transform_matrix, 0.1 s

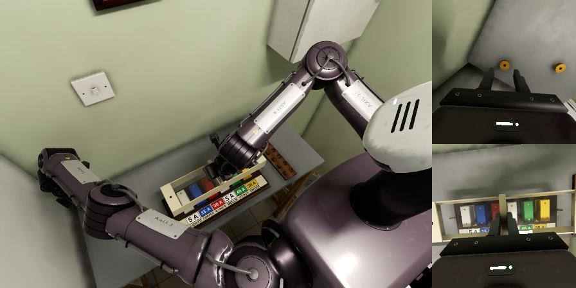R 403 95 1016, 36 0 -93, 1 -100 0, 14. L 572 549 919, 0 -1 -100, -87 -50 1, 42. Base. Camera 83 298 1734, 48 -30 -82, -51 -86 2
right matrix: 0.934 0.007 0.358 0.403 0.007 -1.000 0.003 0.095 0.358 0.000 -0.934 1.016; gripper: 0.014
left matrix: 0.499 -0.866 -0.004 0.572 -0.866 -0.499 -0.007 0.549 0.004 0.007 -1.000 0.919; gripper: 0.042
base: 0.000 0.000 0.000

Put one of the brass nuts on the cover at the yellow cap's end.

right matrix: 0.933 0.007 0.359 0.403 0.007 -1.000 0.003 0.095 0.359 0.000 -0.933 1.017; gripper: 0.000
left matrix: 0.504 -0.864 -0.004 0.573 -0.864 -0.504 -0.002 0.550 0.000 0.004 -1.000 0.904
